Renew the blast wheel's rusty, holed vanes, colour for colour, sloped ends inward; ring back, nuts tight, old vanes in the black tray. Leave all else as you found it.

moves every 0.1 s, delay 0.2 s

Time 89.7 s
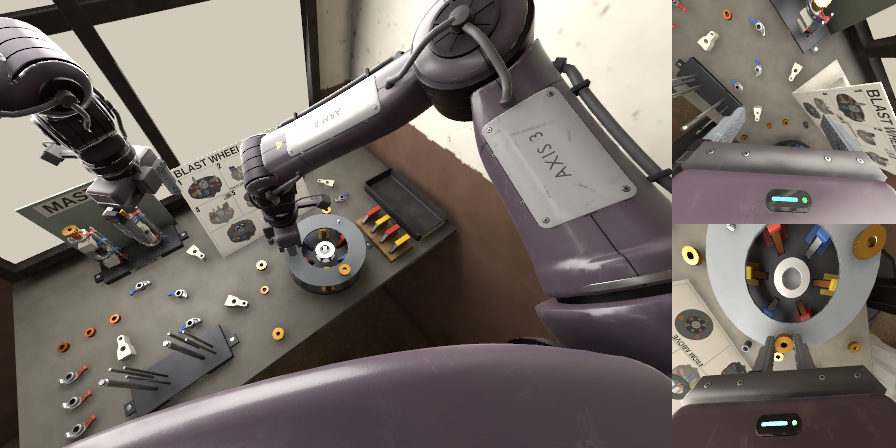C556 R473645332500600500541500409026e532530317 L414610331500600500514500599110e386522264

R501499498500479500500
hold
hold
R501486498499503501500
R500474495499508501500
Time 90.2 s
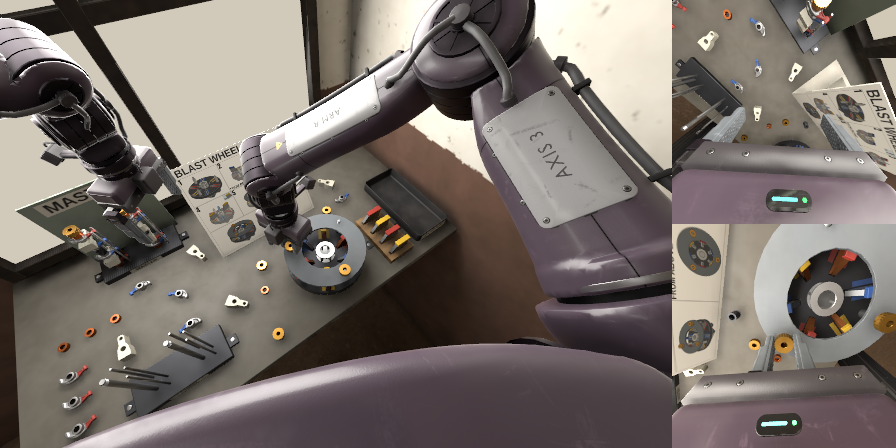C556 R473645332500600501586500449026e532530317 L414610331500600500514500599110e386522264

R499478488500524500500
R497490481500540499500
R495497479500547500500
R494499479500549500500
R495500479500549500500
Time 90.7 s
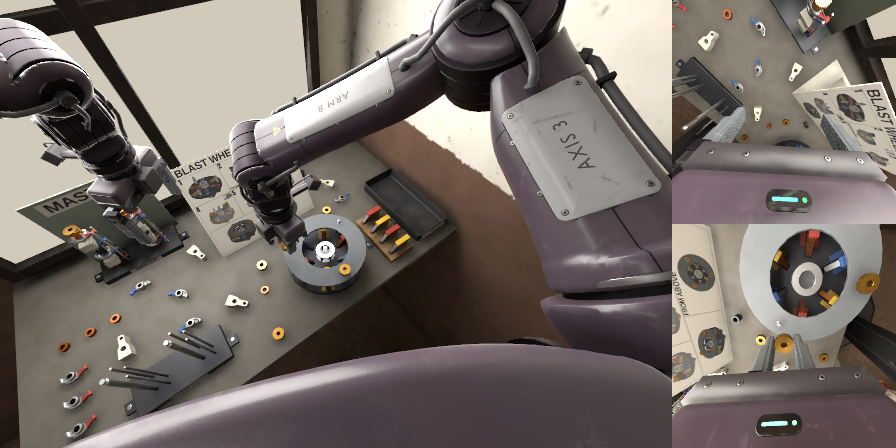C556 R471637327500600500556500417026e536530318 L414610331500600500514500599110e386522264

R496500479500549500500
R496499478500549500500
R495499478500549500500
R495499479500549500500e492508499
R495499479501549500500e489502497
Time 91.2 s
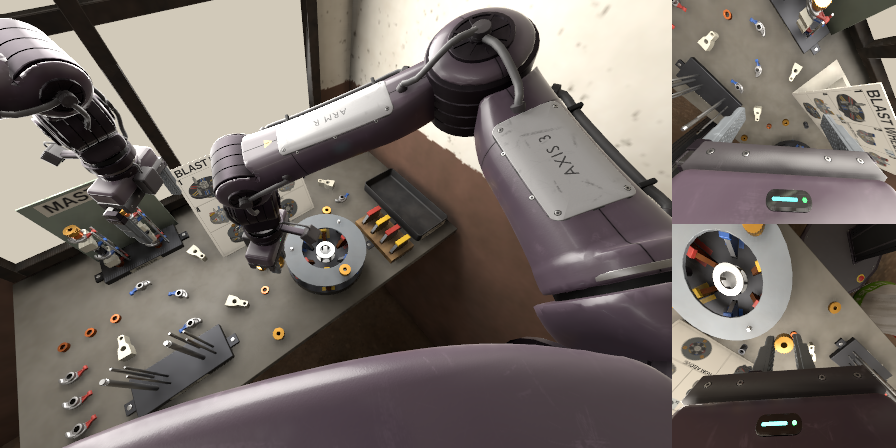C556 R468637316500600500475500403026e536537320 L414610331500600500514500599110e387522264

R494499478501549500500e488498496
R495501478500548500500e489504497
R496509480500545500500e494518501
R497520483500540501500
R499534490500524501500
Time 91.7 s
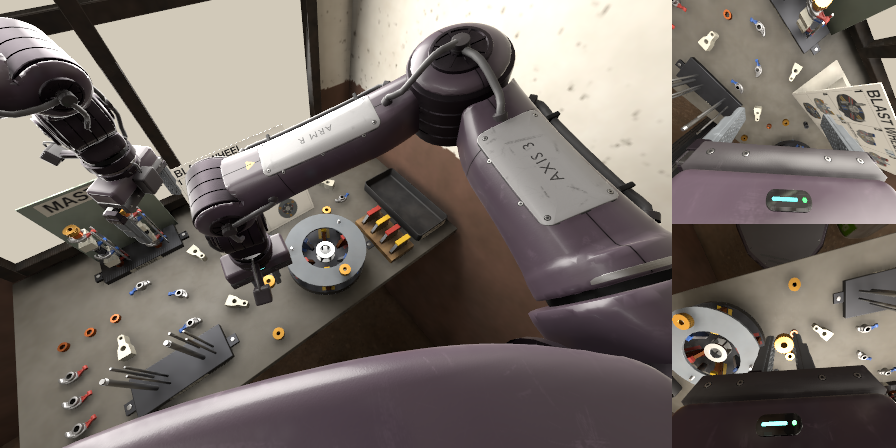C556 R465637305500600500407500462026e531539319 L414610331500600500514500599110e387522264

R500543496500509500500
R501544499
R501539499
R501529499
R501519499
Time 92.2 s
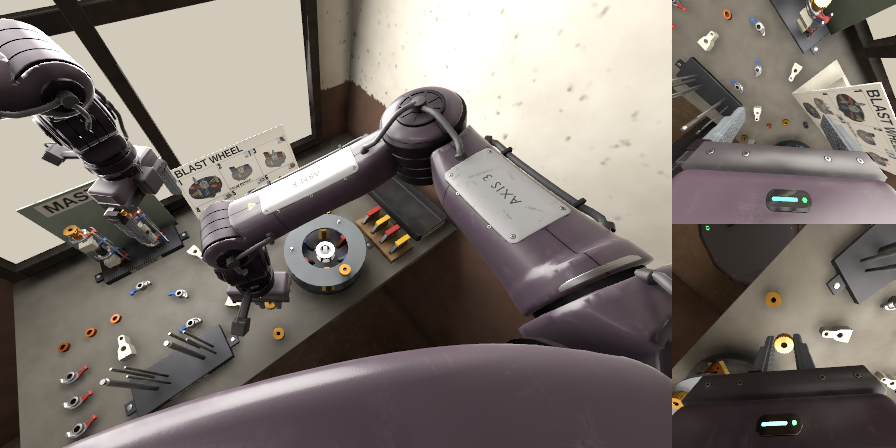C556 R463658300500600500400500501026e527558317 L414611331500600500514500599110e387522264

R501514499
R501513500
R501507499
hold
R502499499
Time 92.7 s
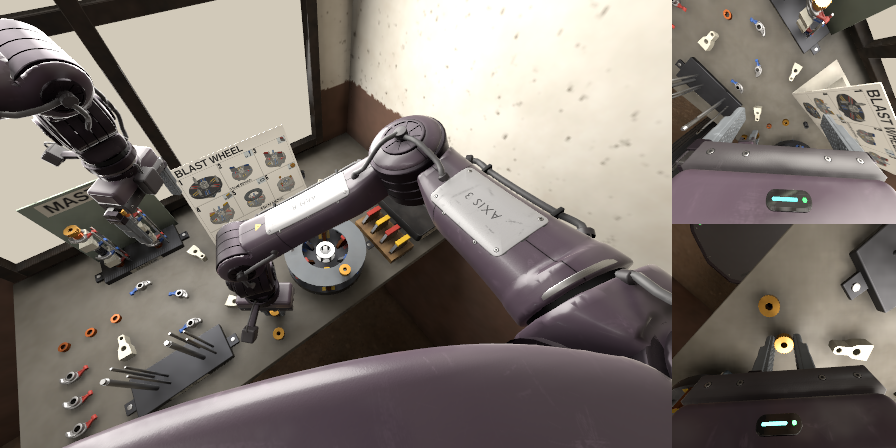C556 R463668300500600500400500501026e525562316 L414611331500600500514500599110e387522265

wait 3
R501499500
hold
R501499500
hold
hold
R501499499500500500516
hold
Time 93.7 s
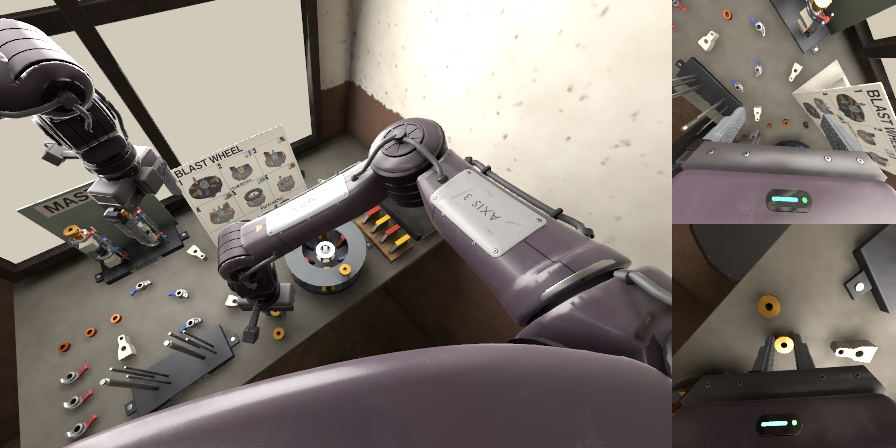C556 R463669301500600500400500501026e526562316 L414611331500600500514500599110e387522265

hold
hold
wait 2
R501497500
R501483500
R501466499
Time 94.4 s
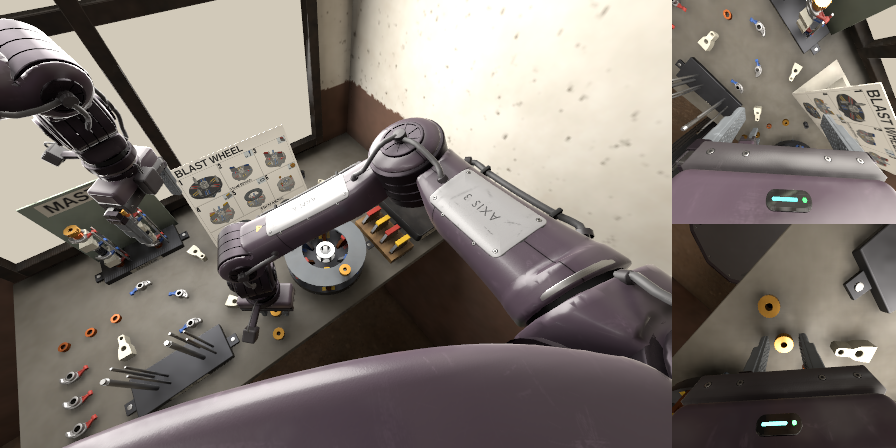C556 R463668301500600500400500501042e526562316 L414611331500600500514500599110e387522265

R501451499
R502444500500502500500e507461505
R507446501500510500500e509455503
R514454504500520500500e515459502
R520473507500533500500e521475504
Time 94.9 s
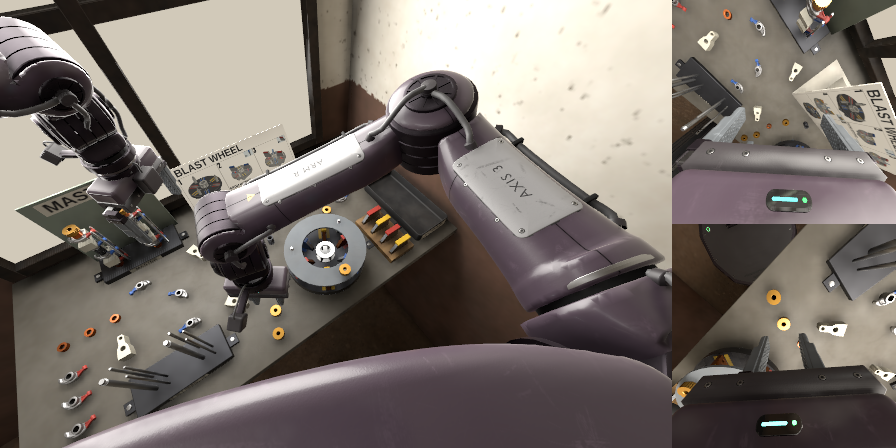C556 R465642301500600500400500507042e530544319 L414610331500600500514500599110e387522264

R526492509499543500500e524489505
R529500511499546500500e527499506
R528500511500547500500e528504506
R528500510500547500500e525498503
R528499510500547500500e526498502
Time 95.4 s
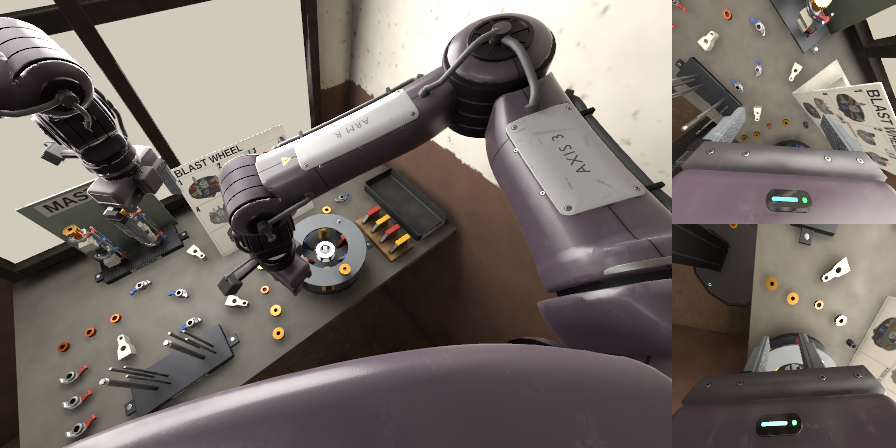C556 R476636306499600500427500569042e541537321 L414610332500600500514500599110e387522265

R528499510500548500500e528505502
R528500510500548500500e528503501
R529500510500547500500e527497499
R528500511500547500500e527499498
R528500510499547500500e529505497
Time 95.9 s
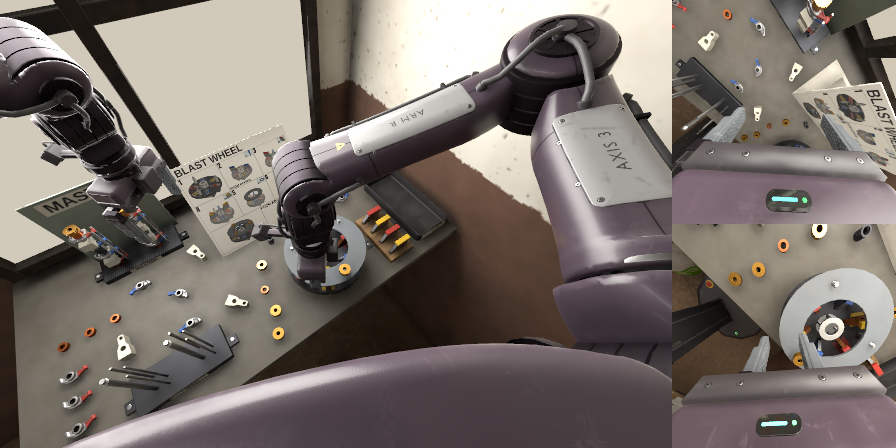C556 R493636312499600501519500598042e560537322 L414610331500600500514500599110e386522264

R527501509499545500500
R521506507500535500500
R514512505500523500500
R507515502500511499500
R503515500
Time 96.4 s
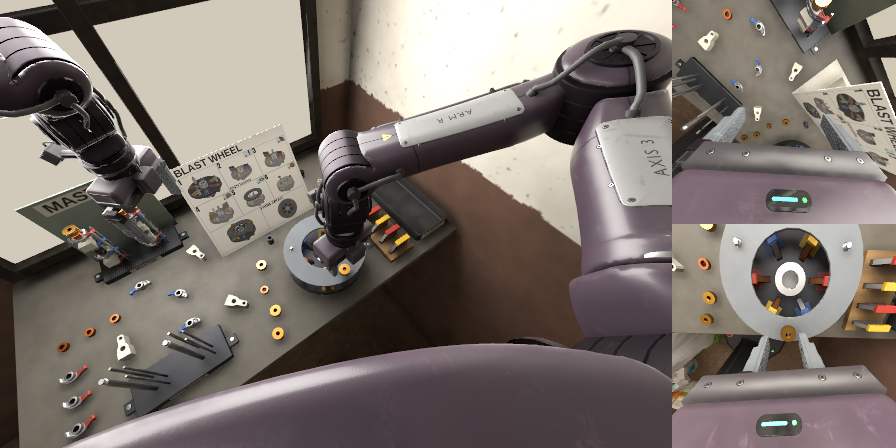C556 R504639317499600500579501562042e573542320 L413610331500600500514500599110e386522264

R500514499
R500513499500500501500
R501507499
R501502499
R501500499501500500500
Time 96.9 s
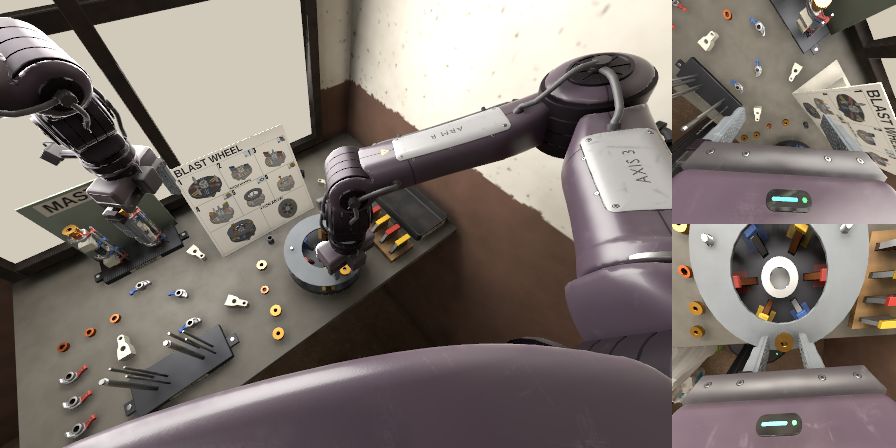C556 R505646318500600500581501559042e572546321 L414610331500600500514500599110e386522264

hold
R500499499
R500499500500500500460
R501499500500500500460
R501499499500500500460
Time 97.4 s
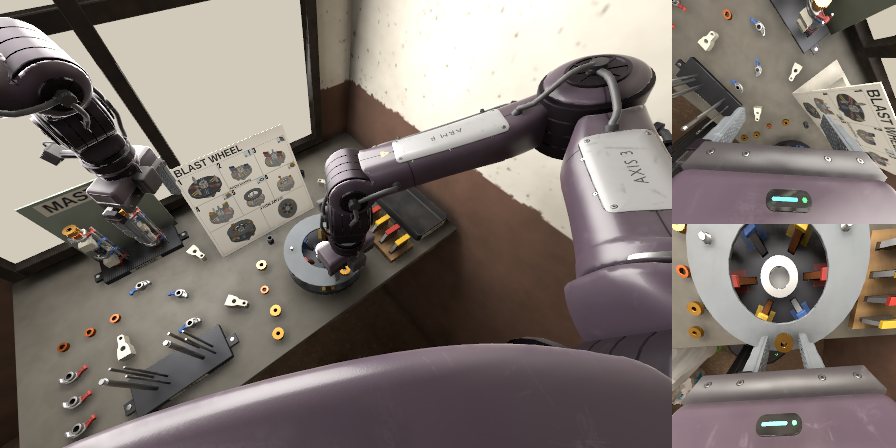C556 R505646318500600500581500559042e572546321 L414610331500600500514500599110e386522264

hold
hold
R501500499500500500468
hold
hold
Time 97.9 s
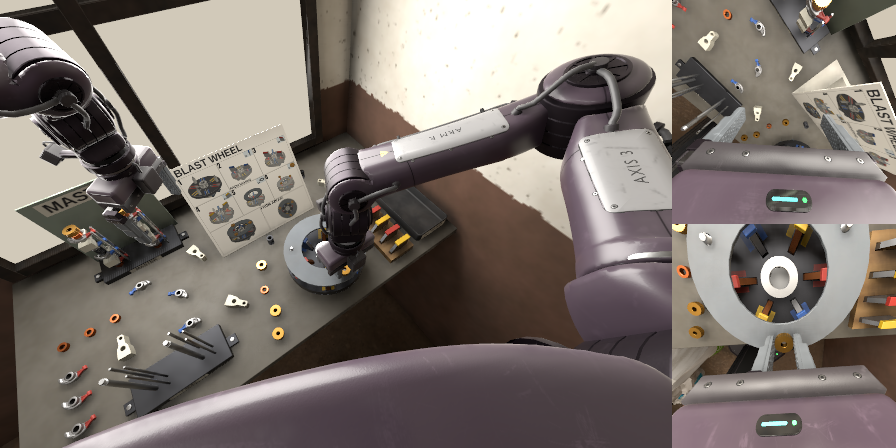C556 R505646318500600500581500559026e572546321 L414610331500600500514500599110e386522264

R501500499500496500500
R501500499500476500500e497491501
R501500499500454500500 Le501502503
R501500499500445500500
R502500499500443500500e494488500
R502500499500443500500
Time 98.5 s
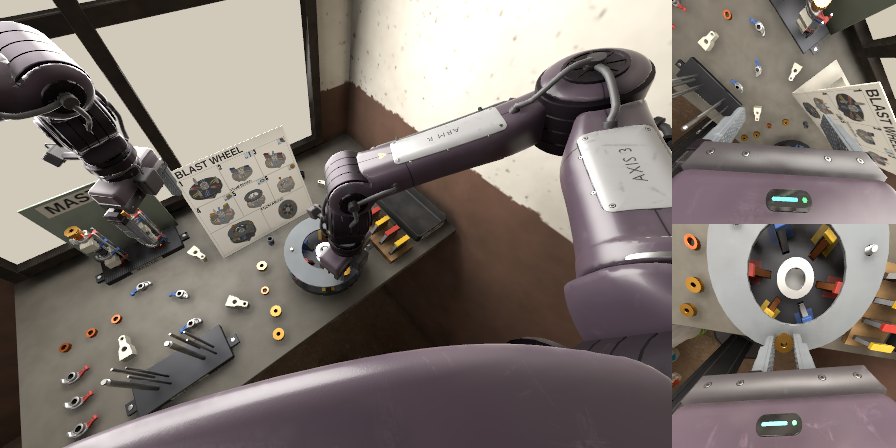C556 R505646318500600500545500589026e570543321 L414611332500600500514500599110e386523265

R502500499500444500500
R502500499500444500500e491487499
R502500499500443500500
R501500499500443500500
R501500499500443500500e489485498
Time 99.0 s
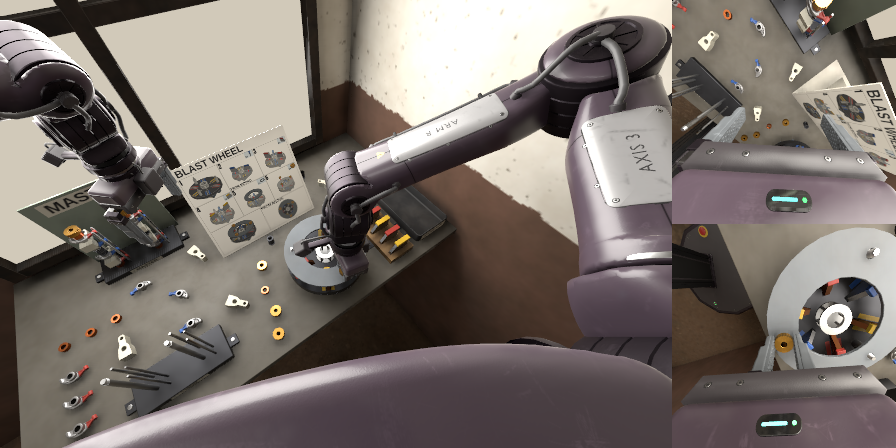C556 R505646318500600500443500582026e567535321 L414611331500600500514500599110e386523265

R501500500500443500500
R501500500500443500500e497497500
R501500500500444500500
R501500500500444500500e498500500
R501500500500443500500e499501500
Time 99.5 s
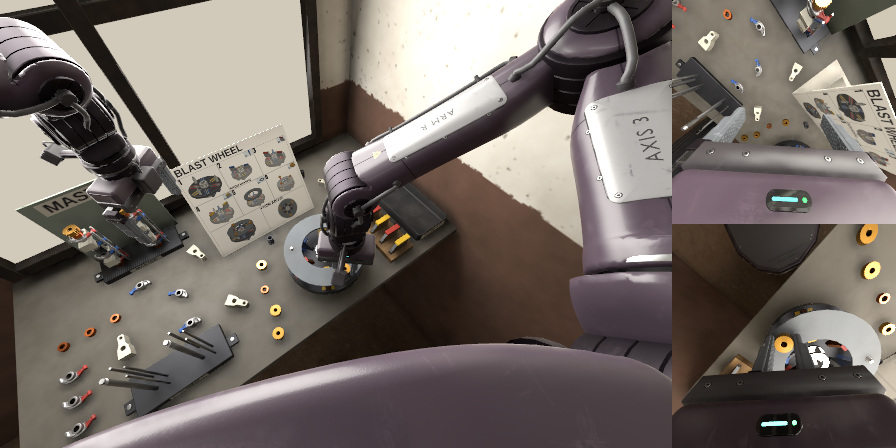C556 R505646318500600500401500487026e563530320 L414610332500600500514500599110e386523265

R501500500500443500500e502504501
R501500500500443500500
R501500499500443500500e500501501
R501500499500443500500
R501500499500444500500e501503501
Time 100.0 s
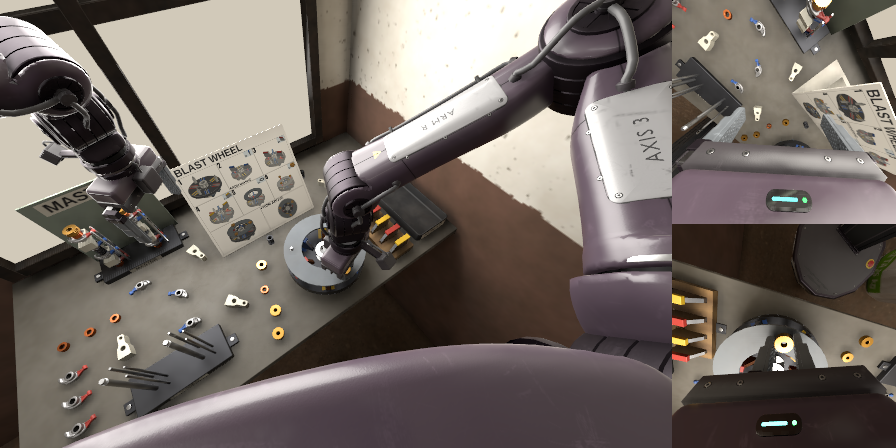C556 R505646318500600500455500411026e563529320 L414610332500600500514500599110e386523265

R501500499500443500500
R501500499500443500500e498500500
R501500499500443500500
R501500499500447500500
R501500499500467500500
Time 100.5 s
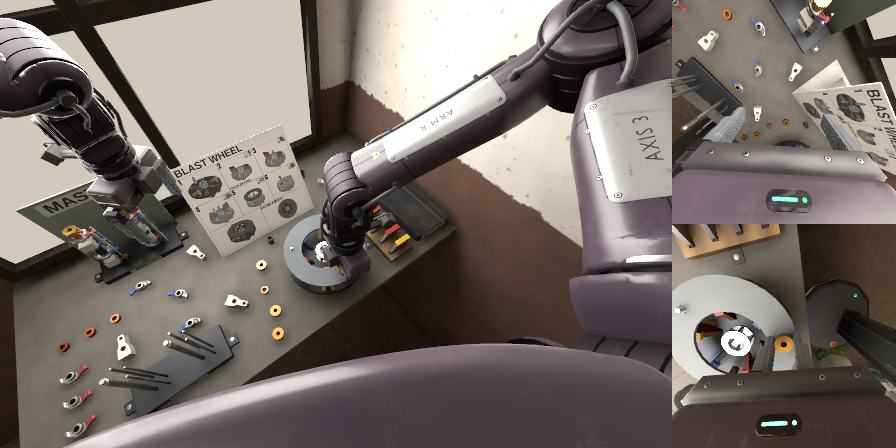C556 R505646318500600500566500425026e562529320 L414610331500600500514500599110e386523264

hold
hold
hold
R501501499500500500510
hold
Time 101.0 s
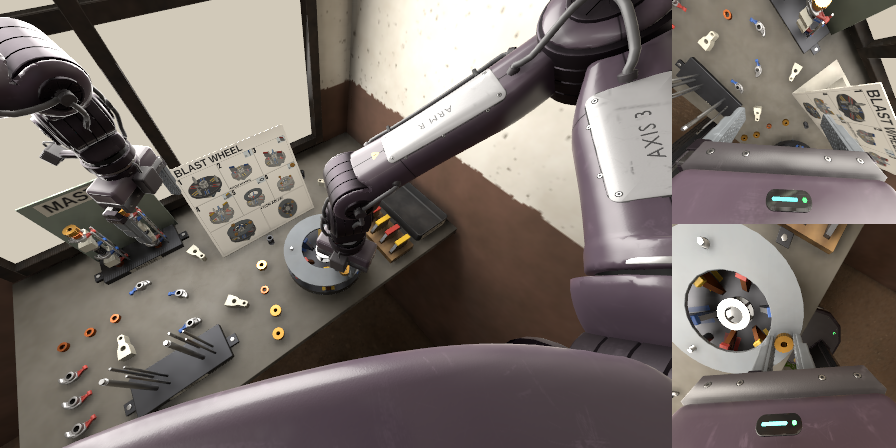C556 R505646318500600500590500457026e561527319 L414610331500600500514500599110e386523264

hold
hold
hold
hold
R501499499500513500500
R501499499500536500500
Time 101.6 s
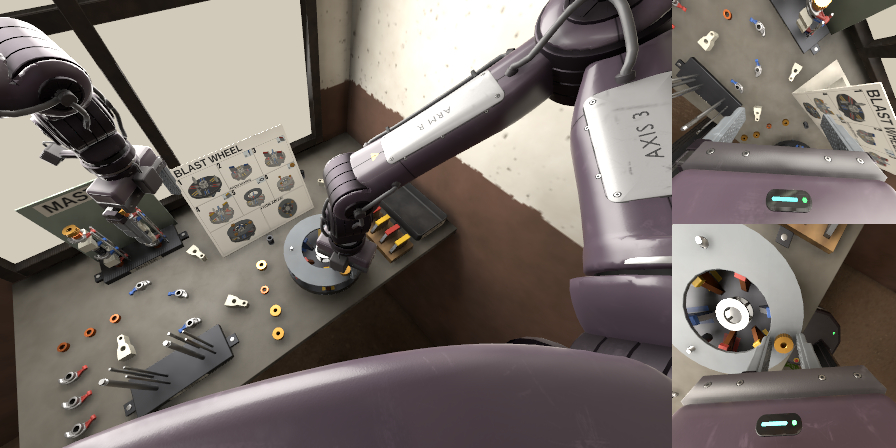C556 R505646318500600500590500457036e561527319 L414610331500600500514500599110e386523264

R501499499500551500500
R501499499500556500500
R501500500500557500500
R501500499501557500500
R501500499501557500500
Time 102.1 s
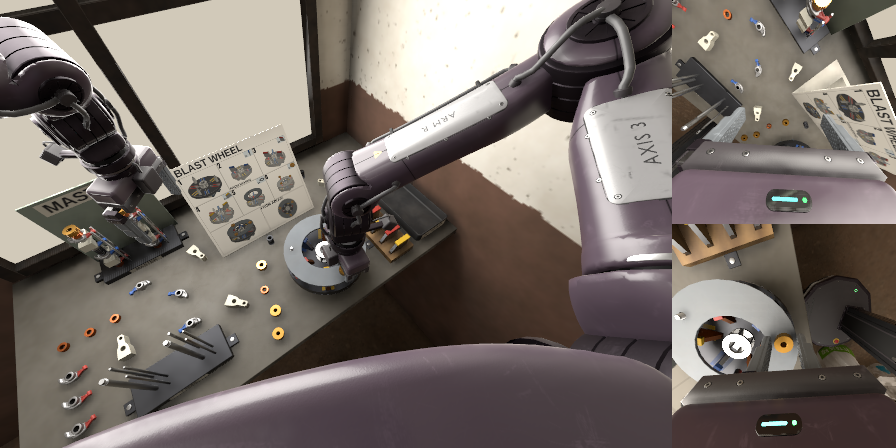C556 R505646318500600500522500402036e566534321 L414610331500600500514500599110e386523264

R501499499500557500500e507512501
R501499499500556500500
R500500499501556500500
R500500499501557500500
R501500499500557500500e504512500
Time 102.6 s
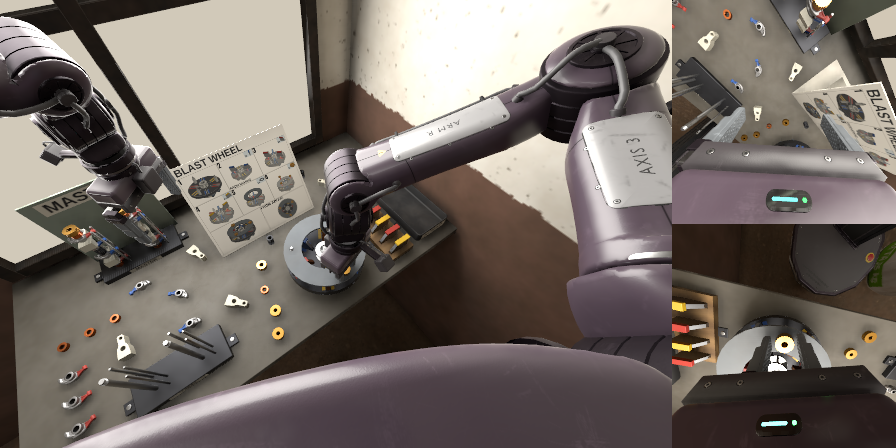C556 R505646318500600500424500435036e570542321 L414610331500600500514500599110e386523264

R501500499500557501500
R501499499500556500500
R501499499500556500500e502509500 Le501500503
R501500499500557500500
R500500499500557500500e502509500
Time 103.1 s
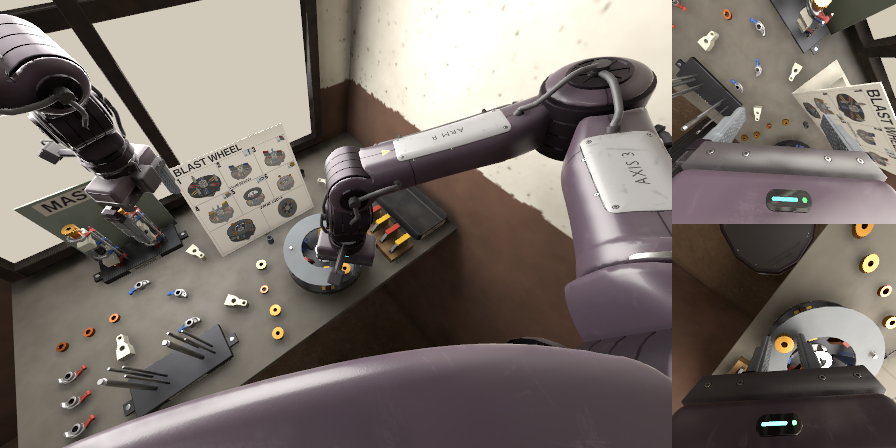C556 R505646318500600500407500536036e573548321 L414610331500600500514500599110e386523264

R500499499500556500500e499500501
R501499499500556500500e498500501
R501500499500557500500e499502501
R501500499500557500500e498499501
R500499500500556500500
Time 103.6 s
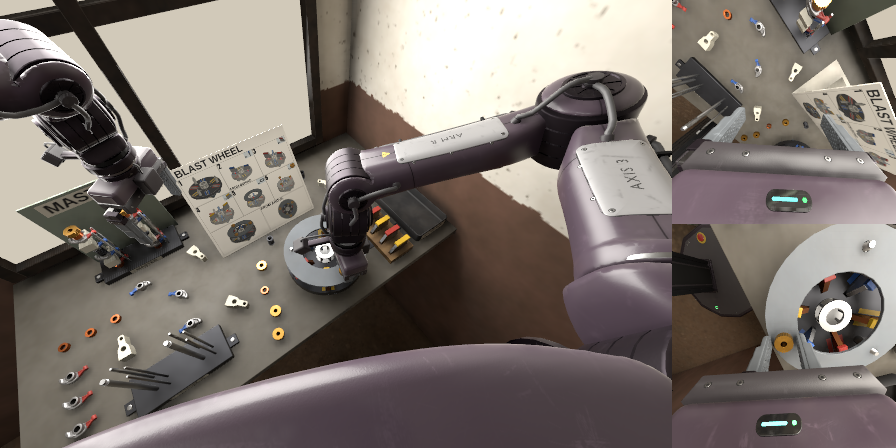C556 R505646317500600500489500599036e574550321 L414610331500600500514500599110e386523264

R501499499500556500500e499502501
R501500499500557500500e499498501
R500499499500544500500
R501499499500521500500
hold
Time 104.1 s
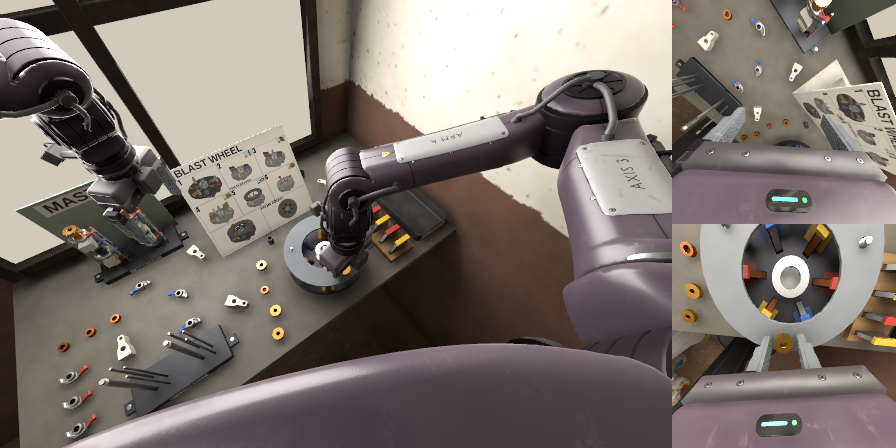C556 R505646318500600500578500563036e573550321 L414610331500600500514500599110e386523264

hold
hold
R500500499500500500464
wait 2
R501499499
hold
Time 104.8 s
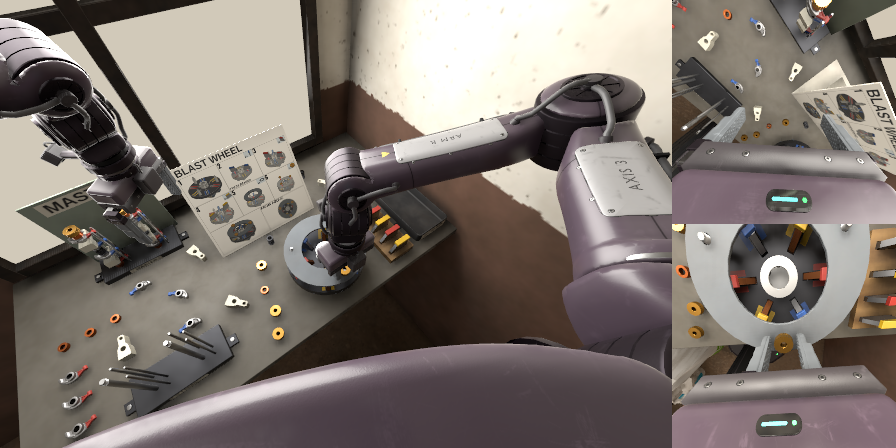C556 R505646318500600500581500559036e573551321 L414610331500600500514500599110e386523264

hold
R501499499500487500500e498495501
R501499499500464500500
R501499499500448500500
R501499499500444500500e496487501
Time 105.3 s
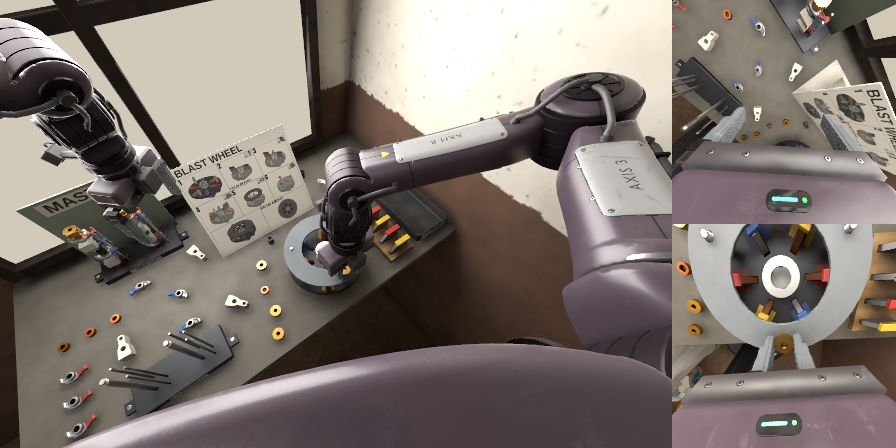C556 R505647318500600500570500571026e573549321 L414610331500600500514500599110e386523264

R501499499500443500500
R501499499500443500500
R501499499500444500500e494488500
R501499499500444500500
R501499499500443500500e494487500
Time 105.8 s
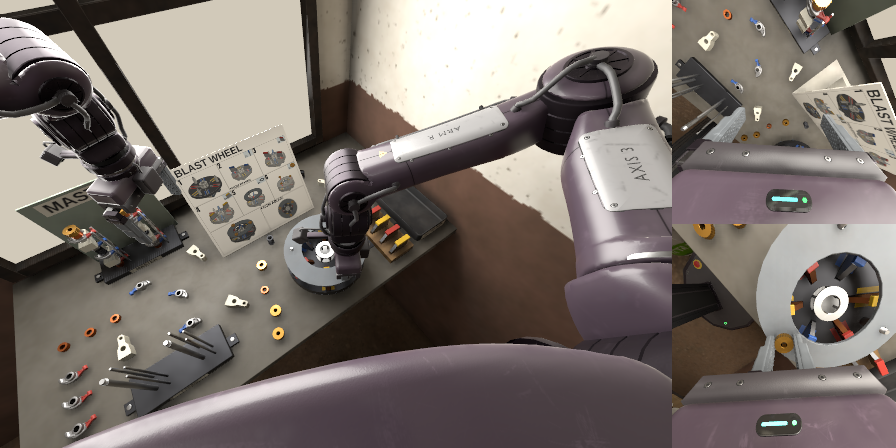C556 R505646318500600500472500596026e570542321 L414610331500600500514500599110e386523264

R501499499500443500500
R501499499500443500500
R501499499500443500500e492486499
R501499499500443500500
R501499499500444500500
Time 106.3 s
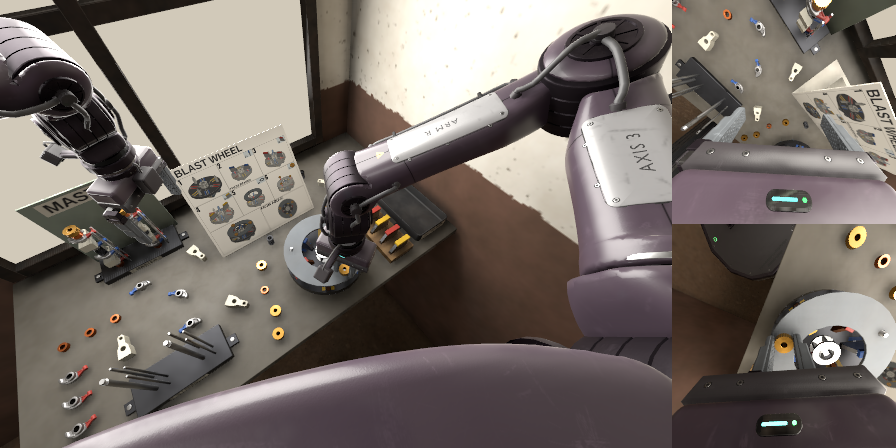C556 R505646318500600500405500530026e568537321 L414610331500600500514500599110e386523264

R501499499500444500500e491486498
R501499499500443500500e492490498
R501499499500443500500e497496499
R501499499500443500500e499501500
R501499499500443500500e500502501
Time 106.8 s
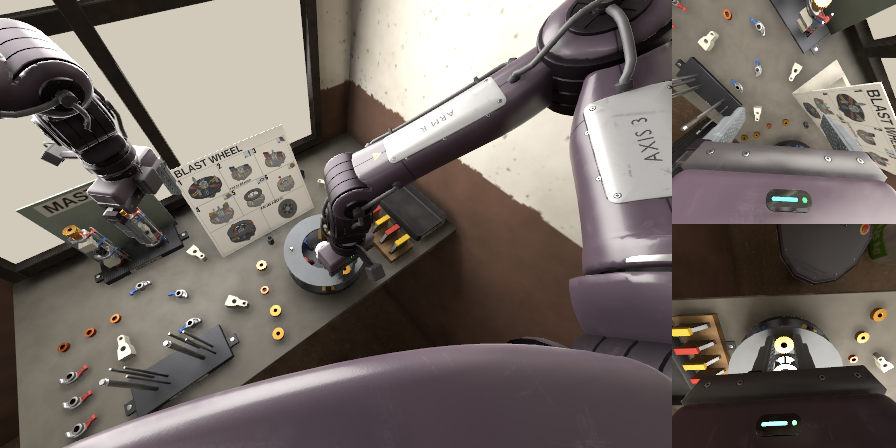C556 R505646318500600500437500423026e563529320 L414610331500600500514500599110e386523264

R501499499500444500500e500502501
R501499499500444500500e498499500
R501499499500443500500e499501500
R501499499500443500500e499500500
R501499499500443500500
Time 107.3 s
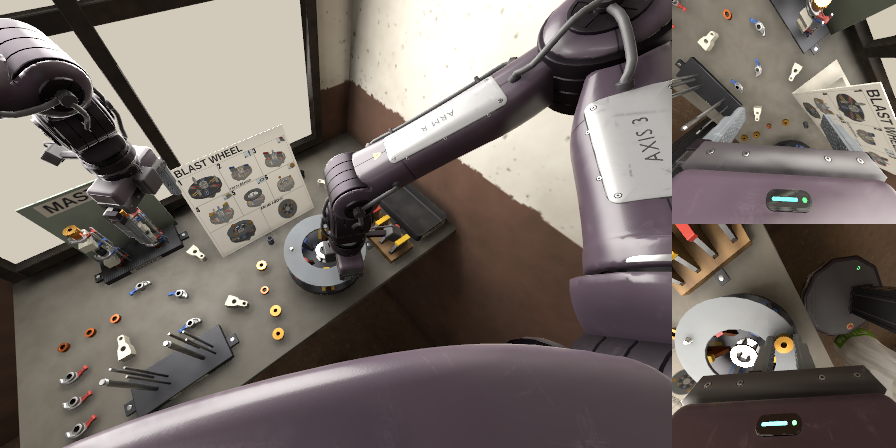C556 R505646318500600500538500408026e563530320 L414610331500600500514500599110e386523264

R501499499500456500500
R501499499500480500500
R501499499500495500500
hold
hold
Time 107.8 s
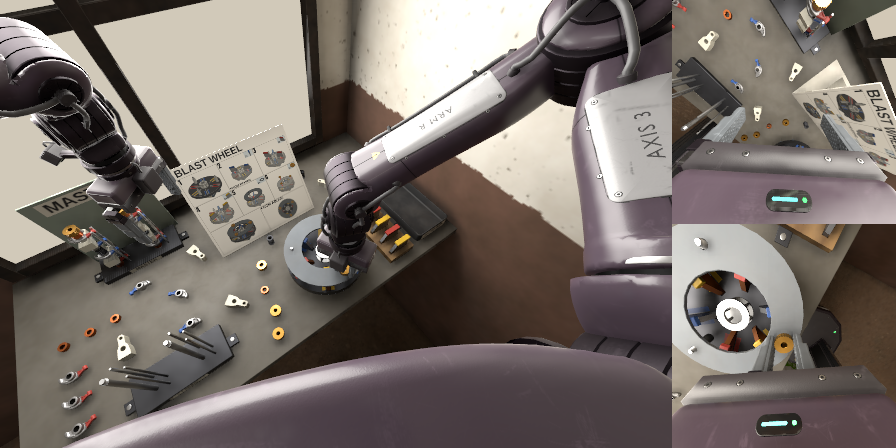C556 R505646318500600500590500456026e562527319 L414610331500600500514500599110e386523264

R501499499500500500510
hold
hold
hold
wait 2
R501499499500513500500
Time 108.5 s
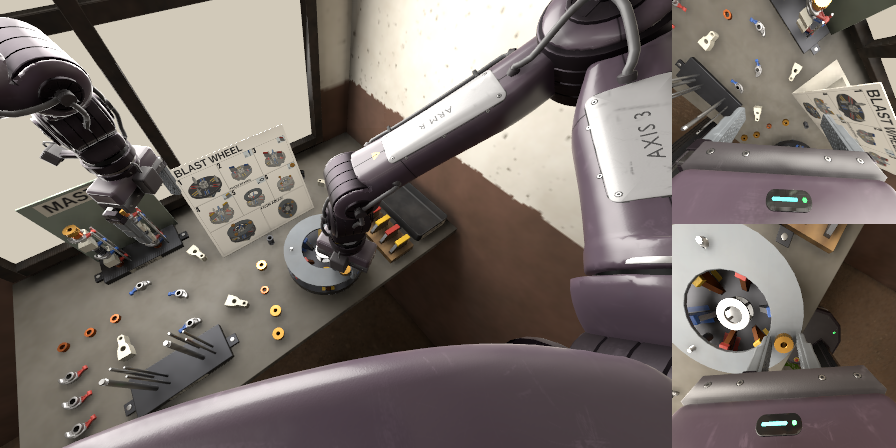C556 R505646318500600500590500457036e561527319 L414610331500600500514500599110e386523264

R501499499500536500500
R501500499500551500500
R501500499500556500500
R501500500501557500500
R501499499500557500500e507513502
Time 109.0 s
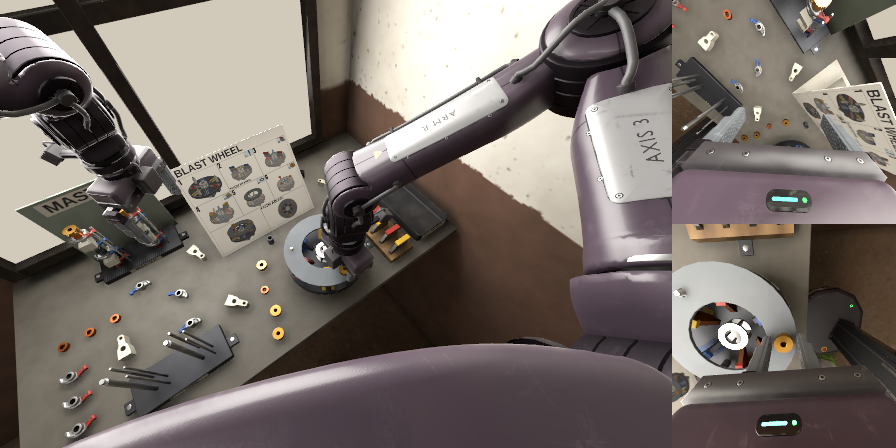C556 R505646317500600500543500410036e565532320 L414610331500600500514500599110e386523264

R501499499500556500500
R501500499500556500500
R501500499500557500500
R501499499500557500500e503511500
R500500499500556500500
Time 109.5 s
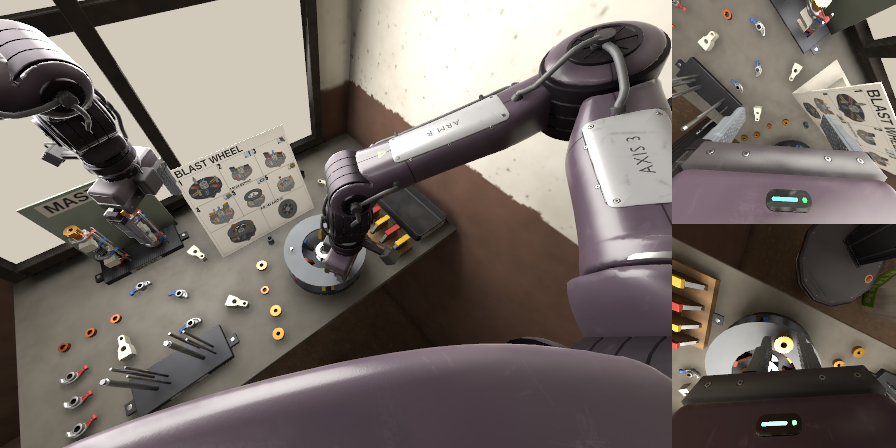C556 R505646318500600500449500414036e569539321 L414611331500600500514500599110e386523264

R500499499501556500500
R501499499500557500500
R501500499500557500500e502512500
R501500499500556500500
R501499499500556500500
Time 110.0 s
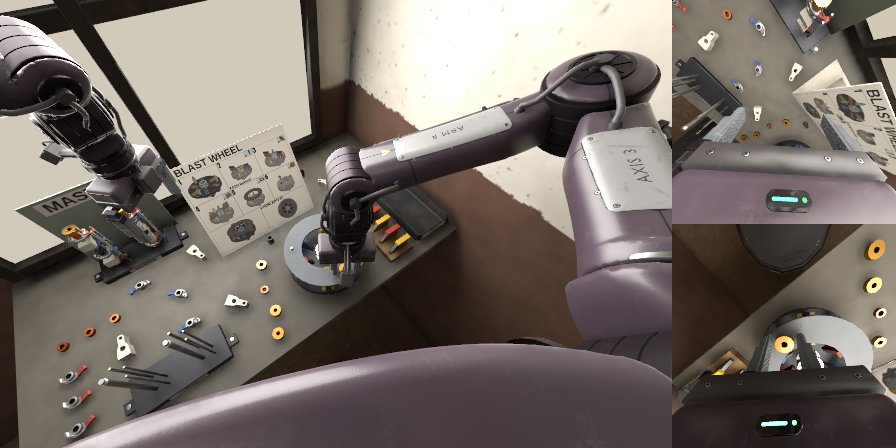C556 R505646317500600500401500516036e572546321 L414610331500600500514500599110e386523264

R501499499500557500500e502510500
R500500499500557500500e497498501 Le502499503
R500500499500557500500
R500499499500557500500e500503501
R501500499500556500500e498497501 Le502500503
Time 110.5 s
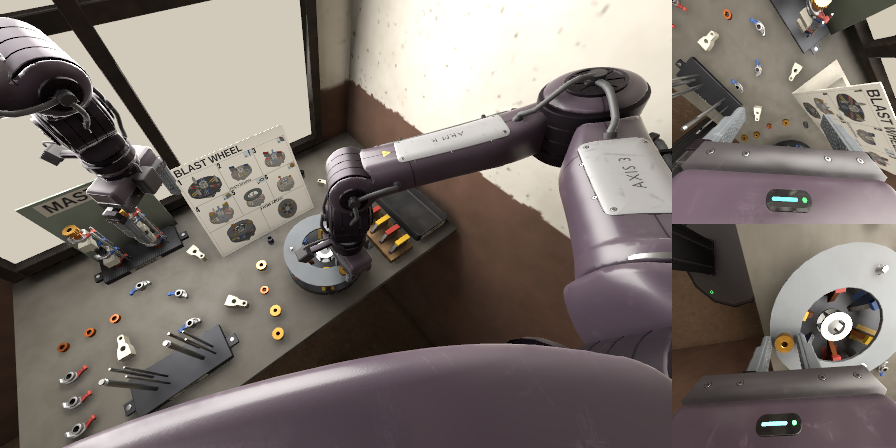C556 R505646318500600500468500595036e573550321 L414610331500600500514500599110e386523264

R501499500500556500500
R501499499500557500500e501503501
R501500499500557500500e498497501 Le502500503
R500499499500544500500
R501499499500521500500
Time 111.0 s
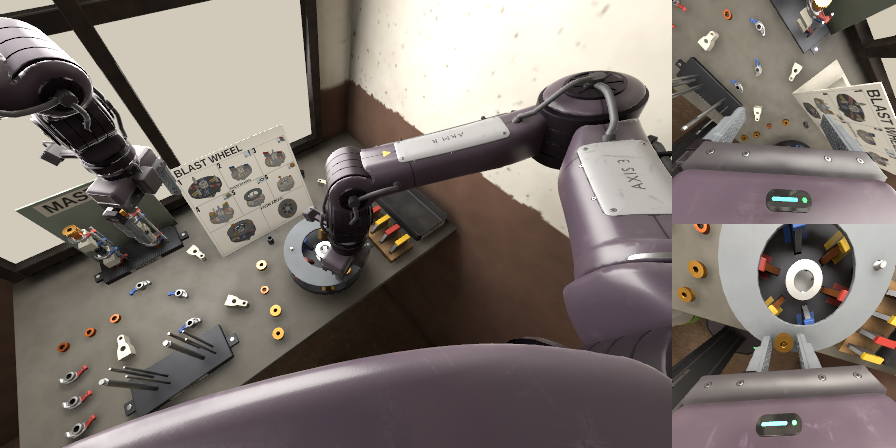C556 R505646318500600500560500580036e574550321 L414610331500600500514500599110e386523264

hold
R501500499
hold
hold
R500499499500500500464
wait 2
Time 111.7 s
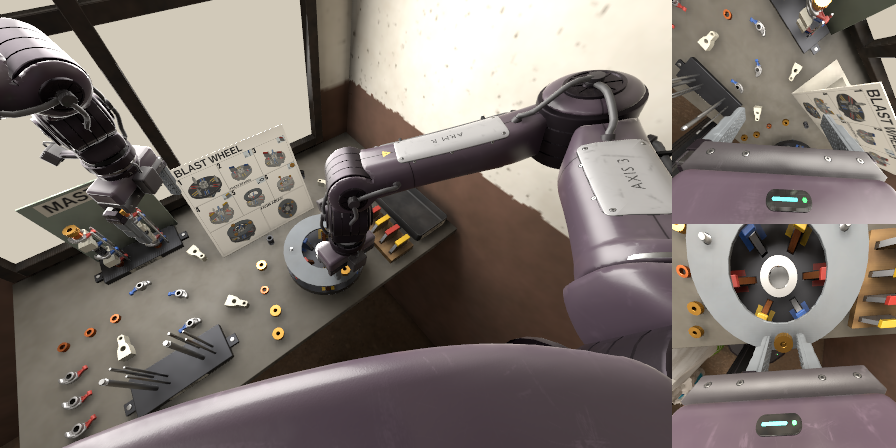C556 R505646318500600500581500559036e573550321 L414610331500600500514500599110e386523264

hold
hold
hold
R501500499500496500500
R501499499500476500500e498492501
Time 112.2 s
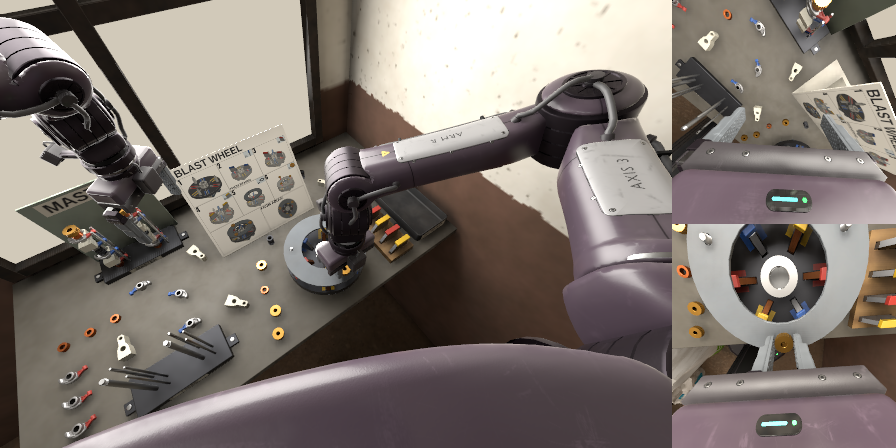C556 R505646318500600500581500559026e573550321 L414610331500600500514500599110e386523264

R501499499500454500500
R501499499500445500500
R501499499500444500500e495489500
R501499499500443500500
R501499499500443500500e493488500
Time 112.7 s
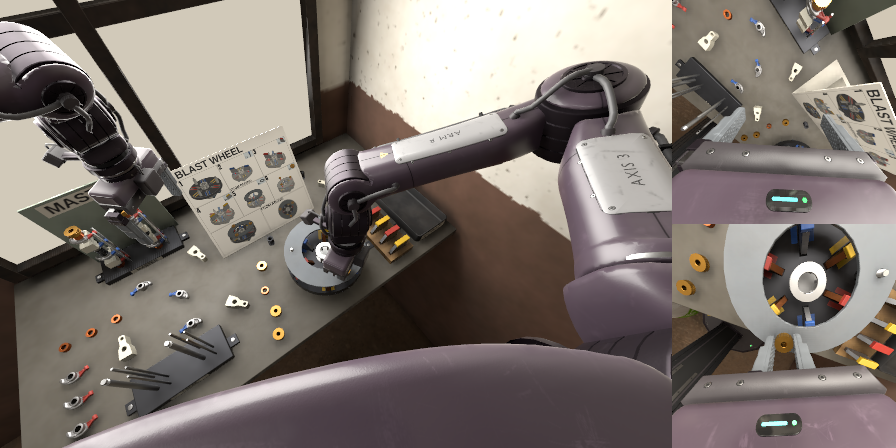C556 R505647318500600500535500594026e572547321 L414611331500600500514500599110e386523265

R501499499500443500500
R501499499500444500500
R501499499500443500500e493488500
R501499499500443500500
R501499499500443500500e491486499
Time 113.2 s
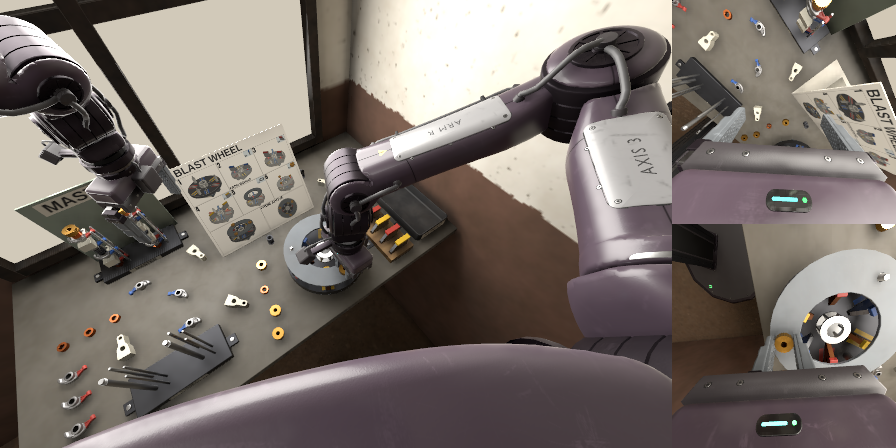C556 R505645318500600500426500568026e569538321 L414610331500600500514500599110e386522264

R501499499500443500500
R501499499500444500500e490486498
R501499499500444500500
R501499499500443500500
R501499499500443500500e497498500
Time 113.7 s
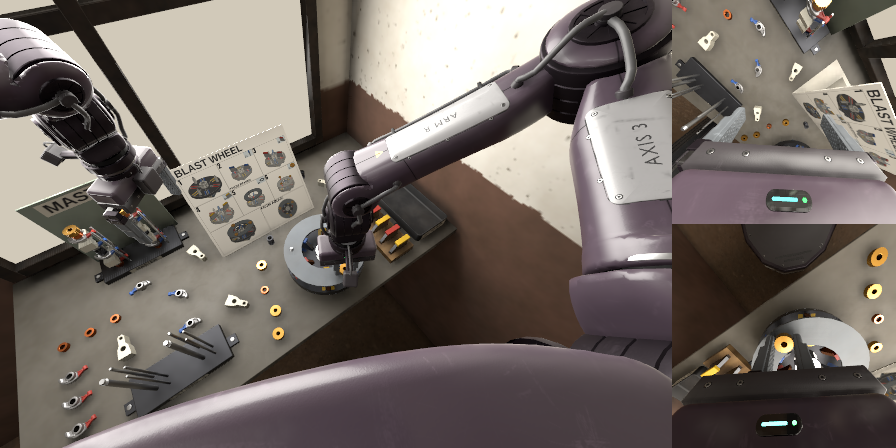C556 R505646318500600500406500467026e564530320 L414610331500600500514500599110e386523264

R501499499500443500500e501503501
R501499499500443500500e499501500
R501499499500444500500e498500500
R501499499500444500500e498500500
R501499499500443500500e498500500
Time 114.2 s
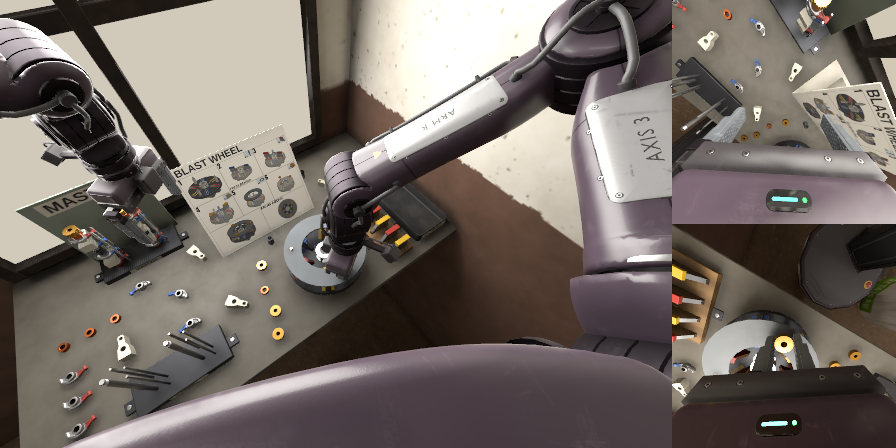C556 R505646317500600500486500401026e563529320 L414610331500600500514500599110e386522264

R501499499500443500500e498500500
R501499499500443500500e501502501
R501499499500447500500e500503501
R501499499500468500500
R501499499500489500500
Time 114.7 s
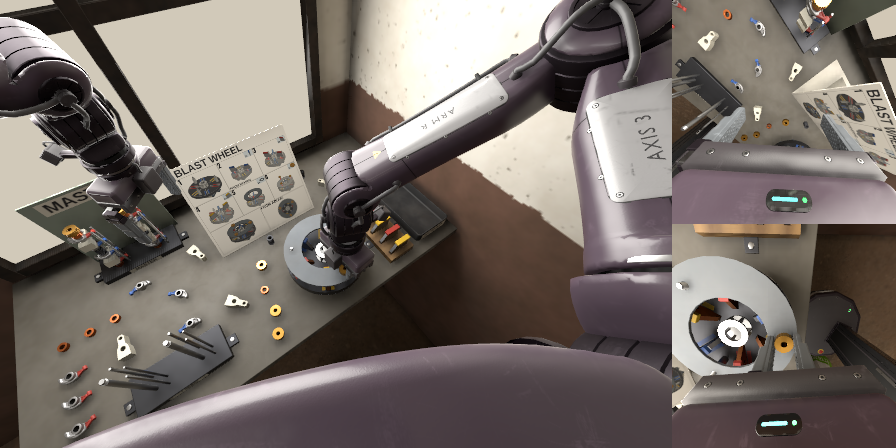C556 R505646317500600500580500440026e563530320 L414610331500600500514500599110e386523264

hold
hold
R501499499500500500510
hold
hold
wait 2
